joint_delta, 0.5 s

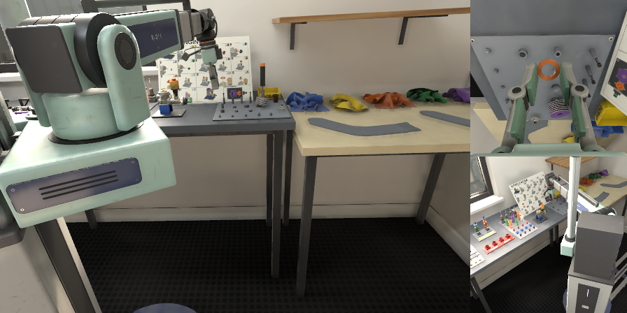R joints -49 95 80 80 -6 -93 76, 476 458 956, 10 -5 -99, 45 89 1, 26. Torso joints 642. Base. Camera 68 -543 1161, 39 81 -44, 89 -45 -5

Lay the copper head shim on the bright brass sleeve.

R405580489489586403614498
